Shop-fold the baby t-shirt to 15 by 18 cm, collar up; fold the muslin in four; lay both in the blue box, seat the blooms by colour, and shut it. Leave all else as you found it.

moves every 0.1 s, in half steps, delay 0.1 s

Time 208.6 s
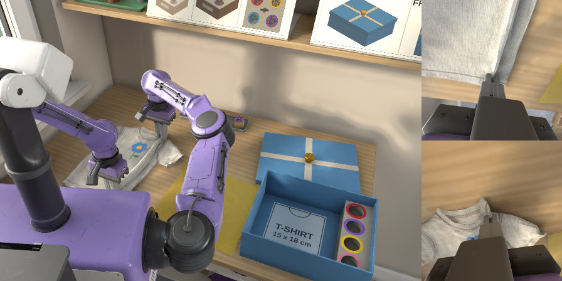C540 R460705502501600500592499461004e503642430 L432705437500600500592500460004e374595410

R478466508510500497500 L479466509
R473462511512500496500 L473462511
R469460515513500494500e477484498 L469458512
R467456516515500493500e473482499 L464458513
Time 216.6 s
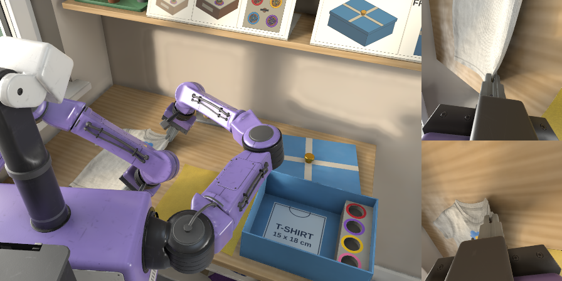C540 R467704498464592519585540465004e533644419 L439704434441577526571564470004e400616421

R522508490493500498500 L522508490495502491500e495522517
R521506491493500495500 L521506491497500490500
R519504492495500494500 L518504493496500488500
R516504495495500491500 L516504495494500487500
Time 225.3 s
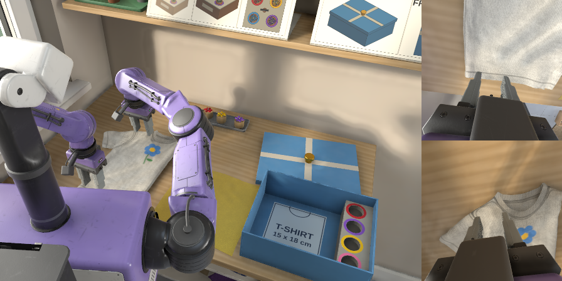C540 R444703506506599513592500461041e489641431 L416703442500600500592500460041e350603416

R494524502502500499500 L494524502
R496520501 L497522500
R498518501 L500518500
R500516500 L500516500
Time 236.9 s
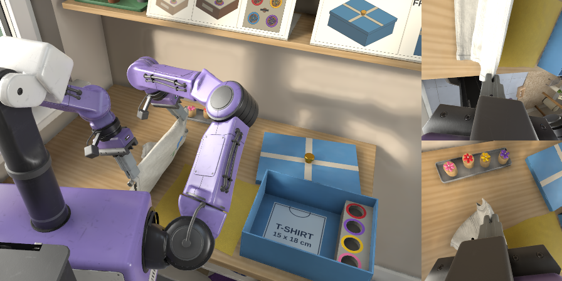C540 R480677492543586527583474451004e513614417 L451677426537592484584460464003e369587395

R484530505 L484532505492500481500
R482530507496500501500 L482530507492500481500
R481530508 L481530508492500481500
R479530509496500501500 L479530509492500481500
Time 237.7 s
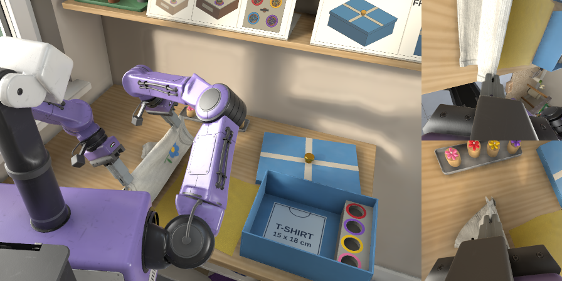C540 R474686494542588523583473451004e507620422 L446686429554581477574441468003e352597410

R479524506 L479524509493500485500
R479524506500498503500 L479526509493500485500
R481522508500498503500 L479524506493500485500
R482520507 L484520505494500487500
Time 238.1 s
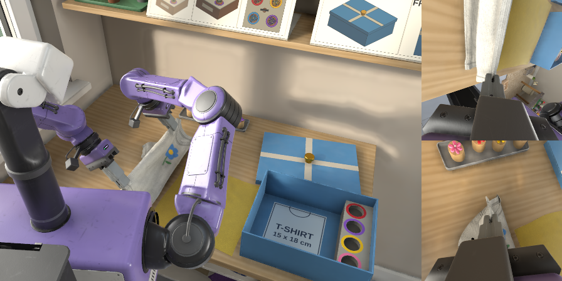C540 R471690495541588522584473452004e505622424 L443690430560575474569434470003e346603414

R487514506 L488514504497500490500
R493508503498500501500
hold
hold
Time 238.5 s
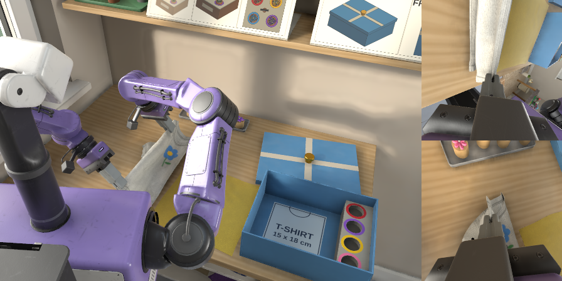C540 R469692496540589522584474452004e503623424 L441692431563572473566431471003e342606415

hold
hold
Le512488496
Le530470486
Le550456475
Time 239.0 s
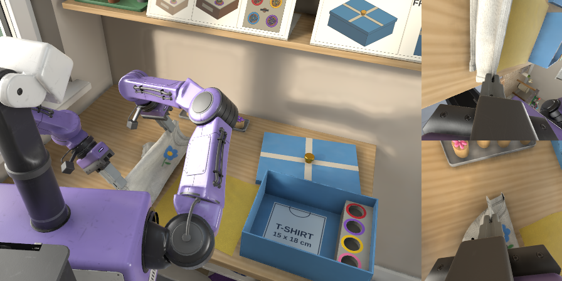C540 R469692496540589522584474452004e503623424 L441692431563572473566431471003e343606415

Le563448470
Le572446465
Le578448463
Le584452460
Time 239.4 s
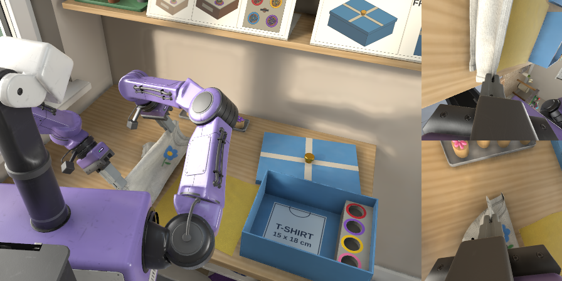C540 R469692496540589522584474452004e503623424 L441692431563572473566431471003e353597410

L500500500e590456455
Le596462453
Le582472462
hold
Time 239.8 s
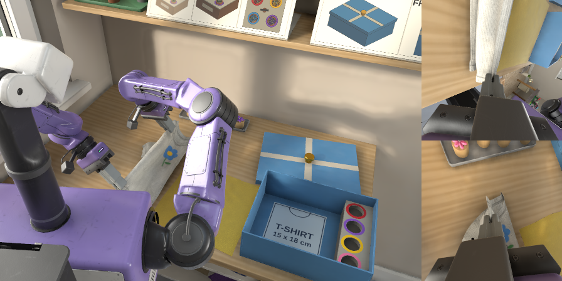C540 R469692496540589522584474452004e503623424 L441692431563573473567431471003e367591403

L500498500499500498500
hold
hold
L500500500
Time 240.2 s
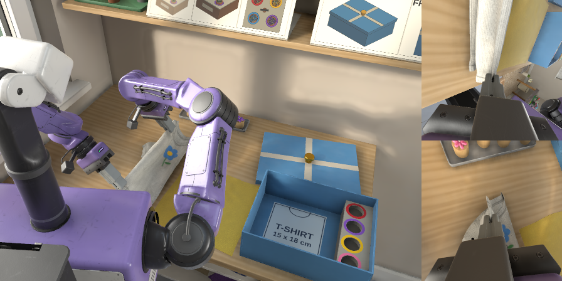C540 R469692496540589522584474452004e503623424 L441692431564572473566431471003e370590402

hold
R500500500
R497504500 L497504503
R494508502 L493508503499500496500
R487516506498500501500 L487516506498500494500
R481522508 L481520508497500493500
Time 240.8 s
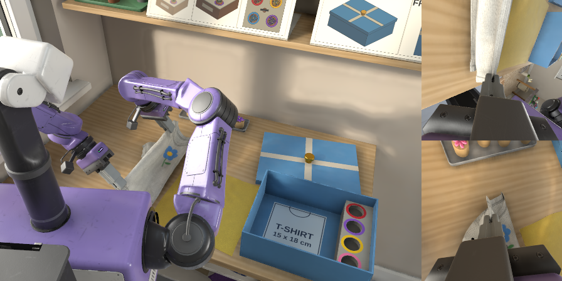C540 R468693496540589522584474452004e502624425 L440693431564571472565430471003e369591403

R478526510 L478526510497500493500
R476528509498500501500e480526514 L475526510497500493500
R476526509 L475526510
R476524509 L476524509499500496500
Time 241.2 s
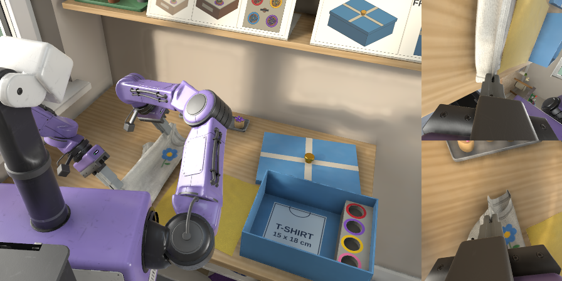C540 R465696498539590521584474453004e499627427 L437696433567568471563427473003e365594408

R476522509 L476524509
R475520510 L476522509499500498500e493514516
R475518510 L476520509499500498500e493512513
R475516510 L476516509e493510511
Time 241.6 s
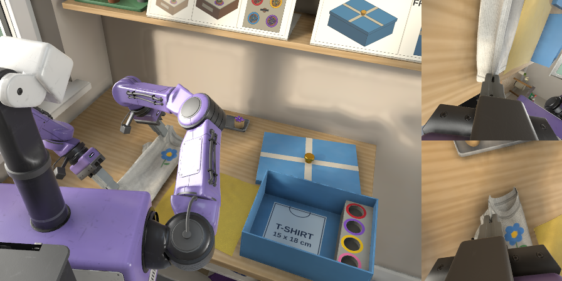C540 R461700499539590521584474453004e495630428 L433700434568567471562426473003e364596411

R478512510 L478512510e492508509
R479510509 L478508508e491506508
R479506509500498500500 L478506508e491504505
R479504509501498502500 L478504508e491504505
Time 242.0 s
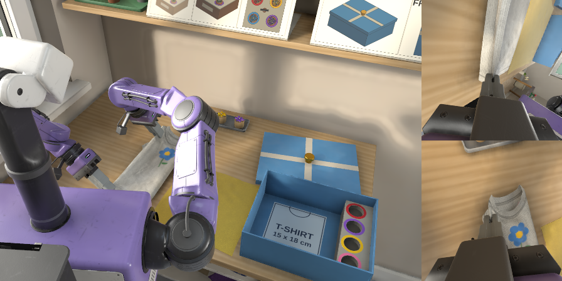C540 R458701501539590521584474453004e492632429 L430701436568567471562426473003e362597412

R478504508 L479504509e493504503
R481504508 L479504509e493504503
R481506508501500502500 L481506508e493504503
R481506508 L481506508e493504503
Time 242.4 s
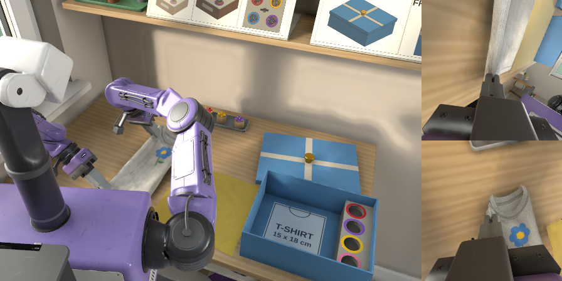C540 R455702502538590521585475453004e490633429 L427702437568567471562426473003e362597412

R481506508501498502500 L482506507e494506505
R481508508501498502500 L481506508e494506505
R481508508501498504500 L481508508e492506506
R481508508 L481508508e492506506
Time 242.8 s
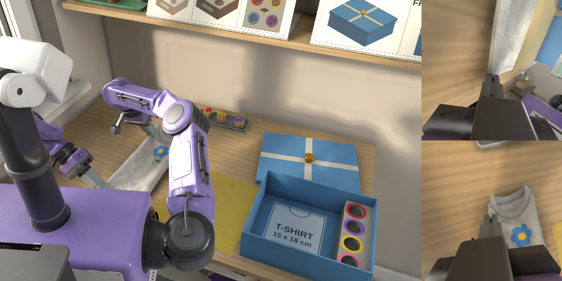C540 R452703503537590522585476454004e486636430 L424703438568567471562426473003e360598413

R481508508 L481508508e492506506
R481508508501500502500 L481508508e492506506
R479508509 L479508509e491506505
R476508509503498500500 L476508509e491506505
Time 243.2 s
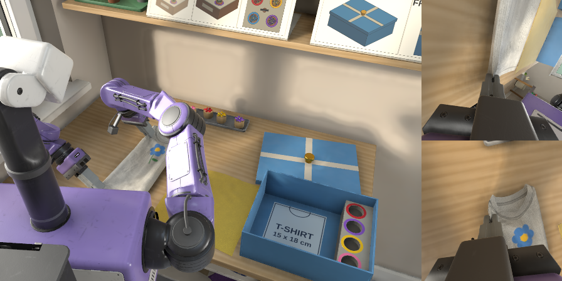C540 R450704504536591522586477454004e484637430 L422704439568567471562426473003e359598414

R478506510 L476506509e491506505
R479506509504498502500 L479506509e493506503
R483504508 L483504508e493504503
R487504506503500500500 L488504504e495504504
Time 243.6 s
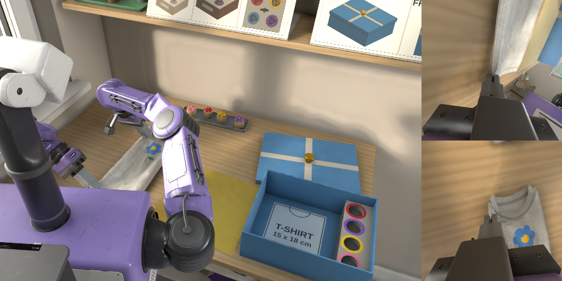C540 R446705506535590524586479454004e480640430 L418705441568567471562426473003e358600414

L493502503e497502503
Le498502501
hold
hold
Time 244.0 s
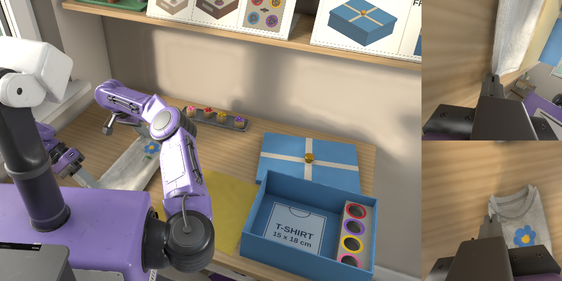C540 R445706506535590525586479454004e479640430 L417706441568567471562426473003e358600415

hold
R500500500500500500510 L500500500499500498510
R500500500500500500504 L500498500499500498504
R500500500500500500508
L500498500500500500508
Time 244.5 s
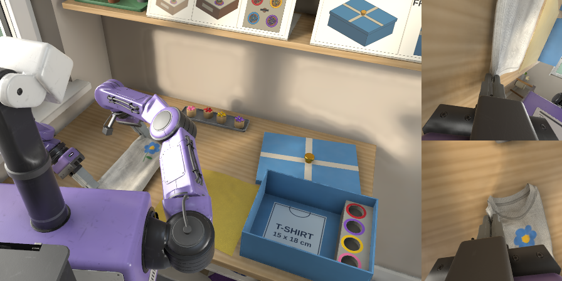C540 R445706506535590525586479454015e479640430 L417706441568567470561426474005e357600415

hold
hold
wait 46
R500500500500500500504 L500500500500500500503
R500498500 L497498500
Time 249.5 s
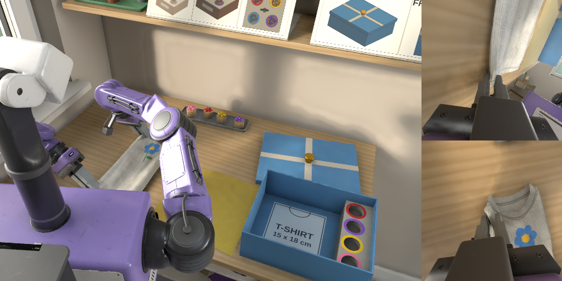C540 R445706506535590525586479454015e479640430 L417705441568567470561426473013e357600415

R500498500500500500503 L496496501
R497496500 L493494503
R496494501 L488490504501500502500
R496492501 L487488506
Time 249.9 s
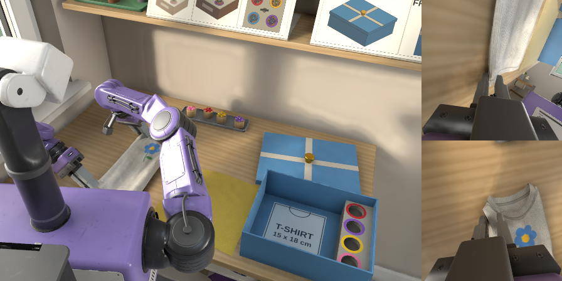C540 R445705506535590524586479454021e479640430 L416705441568567470561426473016e357600414

R494490502500500500504 L484486505503500503504
R493488501 L485484504
R490486500501500502500 L485484504501500504500
R489482499 L487482506502500506500
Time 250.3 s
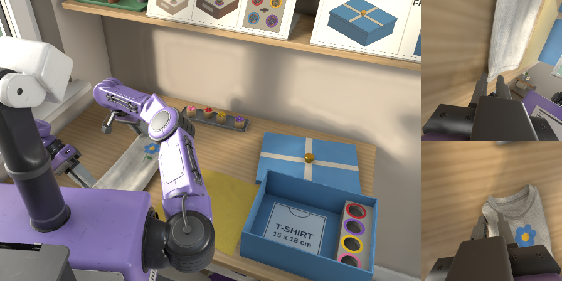C540 R444704507535590524586479454025e478640430 L414703442567568471562427473020e356598412

R487480497503498503504 L485482504503500507503
R487476497501498504500 L487482506505500509500
R487474497502498506500 L488482504505500509500
R489474499502496506500 L491482505503500510500
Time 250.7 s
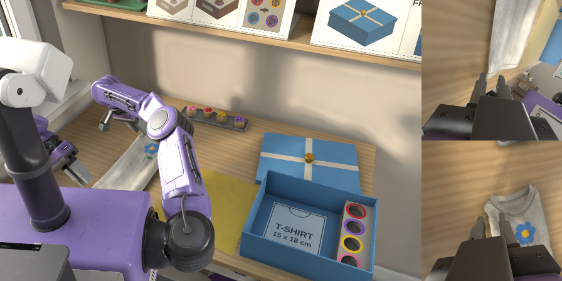C540 R442701506534591525587480454029e478638429 L412700443565571472565430472023e358595409

R492476496503496507503 L492482506504502512504
R498478494501492507500 L496482508506506513500
R505476491499486508500 L500480513510510515503
R513476484496478508500 L505478516513516516500
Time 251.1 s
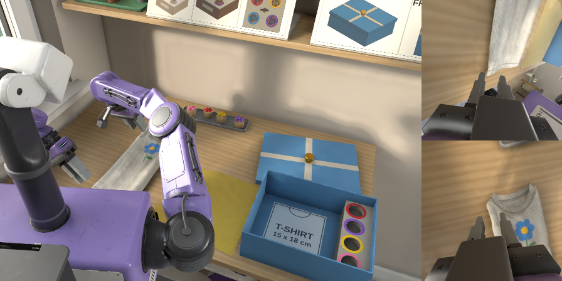C540 R441697506530591527589484456032e481635429 L411698444560575473569434469030e361593406

R516478479496472508503e573470498 L509478518517524517503e550486482
R521478472493464508500e584472496 L511478520518530519500e554488484
R524478465493460508500e590478494 L513478523521536519500e558492486
R527478463491454508500 L516478526521540519500
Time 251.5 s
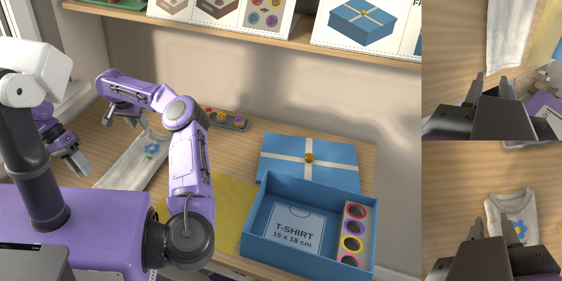C540 R443695503523593529594487467035e489631429 L412695446552581473570442458033e366591404

R528478459491452508503 L515478529522544518505
R529482456489448506500 L517480530522546518500
R529484456489448506500 L518482532521548516500
R527486457491448505500 L520486530523546515500
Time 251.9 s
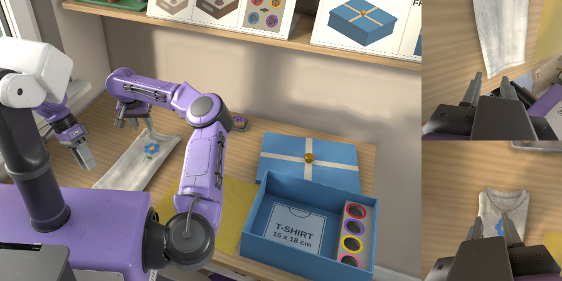C540 R447691497511595529599490495038e506628426 L414691451536589473562456435038e376591402

R524490457491450505500e574510484 L520488530520546512503
R522492457490452503500e567514484 L520492530520544509500
R518496459491454502504 L520494530518542506500
R516500459491454502500 L520500530515540503500
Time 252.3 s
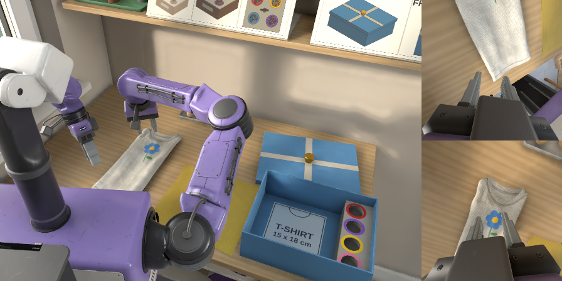C540 R451689490502596527597492521039e516629423 L417690456524594476547467418041e380592403

R514502457493452501500 L521502532516542500504
R513506456492450499500 L522506534517544499500
R513508453492448499503e543522486 L523506535519546498500
R513508453492448499500e543526486 L525510537519548498500
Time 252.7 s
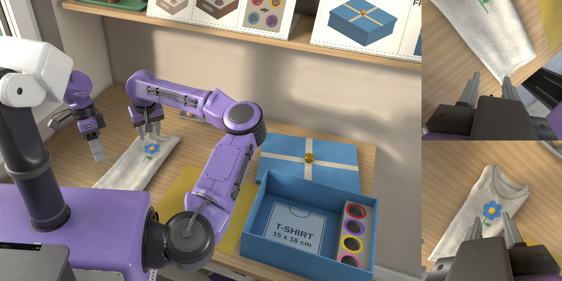C540 R453690484495597523589494545045e523631421 L420690460519596479528475408045e382594406

R514510450492446499500 L526510538519548498500
R514510450492446499500 L527510540520548499500e521518519
R514512450493446498503 L527510540520548499504e519518518
R512510452493448498500 L526510538519546498500e517518517
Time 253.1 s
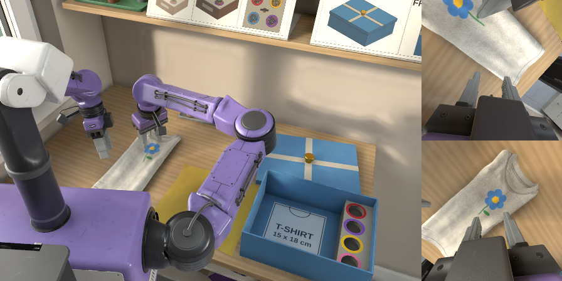C540 R455691477490598517574496568048e529635419 L424691466515598484504484401046e385597409

R512510454493450498500 L525510537519546498500
R510510456493454498500 L523510535517542496500
R510510461493458498500 L521510532516538497500
R508510465493464498500 L520508528513534497500
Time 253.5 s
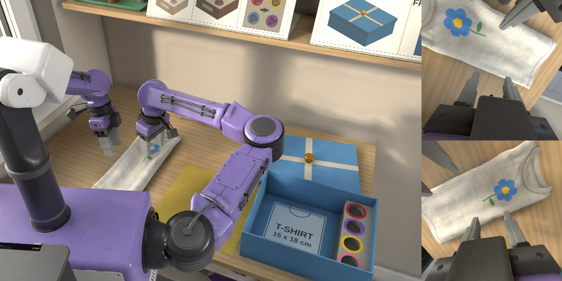C540 R457693470488599511554498584048e533637417 L428693472513599490481493402049e386599412

R507508471494468499500 L518508522512528498500
R505506478496476498500 L514506517510522500500
R505504483497482500500 L509504514507516499500
R503502487 L505502509
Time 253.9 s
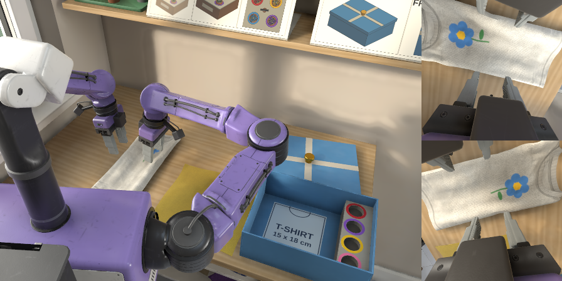C540 R458694466487599506540500592048e535638416 L430694475513599494467498406049e387601413

hold
hold
R500500500 L500500500
hold
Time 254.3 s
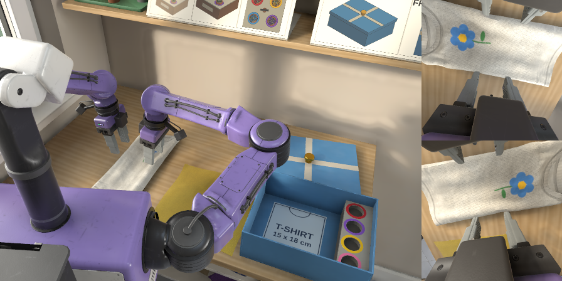C540 R458694465487599505537500593048e535639416 L431694476513599495464500407049e387601414

hold
R500506500 L500506500
R500512500 L500512500
R497522500e503518503 L499522498
R497532500 L499530498
R497538500 L499538498
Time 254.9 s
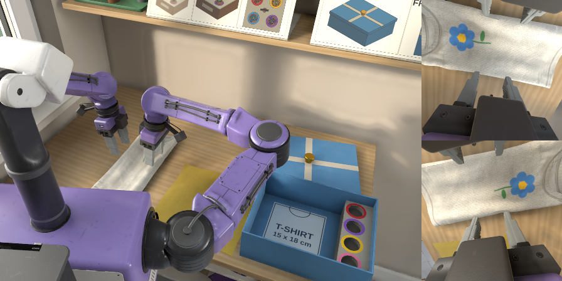C540 R458697465487599505537500593048e535640416 L431697476513599495464500407049e387602415

R498544501 L502544499
R498542501 L502542499
R498538501 L502538499
R499532498 L499532498
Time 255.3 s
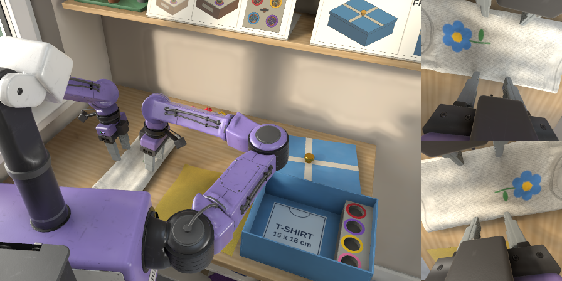C540 R458703465487599505537500593048e535643417 L431703475513599495464500407049e388604417

R500526500 L499526498
R499522498 L500522500
R500518500 L500520500
R500514500 L500516500
